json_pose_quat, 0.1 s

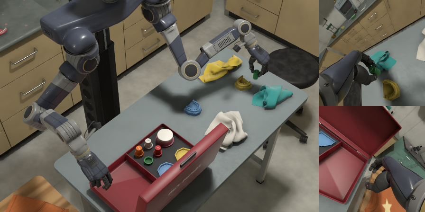R 403 -448 973, 0 0 -100, 100 0 0, 38, tips 15 20 124, 24 74 125, 6 73 125, -10 40 66, -22 39 60. L 486 460 930, 0 1 -100, -99 -17 0, 18, tips 14 -28 124, 24 -62 126, 6 -61 125, -10 -43 56, -22 -42 51. Base. Camera 1147 -961 2353, -45 50 -74, 74 67 0
{"right": {"position": [0.403, -0.448, 0.973], "rotation": [0.000, -0.707, -0.707, -0.003], "gripper": 0.038, "thumb": [0.015, 0.020, 0.124], "index": [0.024, 0.074, 0.125], "middle": [0.006, 0.073, 0.125], "ring": [-0.010, 0.040, 0.066], "little": [-0.022, 0.039, 0.060]}, "left": {"position": [0.486, 0.460, 0.930], "rotation": [0.004, -0.764, 0.645, 0.001], "gripper": 0.018, "thumb": [0.014, -0.028, 0.124], "index": [0.024, -0.062, 0.126], "middle": [0.006, -0.061, 0.125], "ring": [-0.010, -0.043, 0.056], "little": [-0.022, -0.042, 0.051]}, "base": [0.000, 0.000, 0.000]}

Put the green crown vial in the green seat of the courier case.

{"right": {"position": [0.403, -0.448, 0.972]}, "left": {"position": [0.482, 0.422, 0.935], "rotation": [0.000, -0.741, 0.672, 0.000], "gripper": 0.003, "thumb": [0.016, -0.040, 0.121], "index": [0.022, -0.054, 0.124], "middle": [0.006, -0.058, 0.124], "ring": [-0.011, -0.043, 0.056], "little": [-0.021, -0.041, 0.051]}}
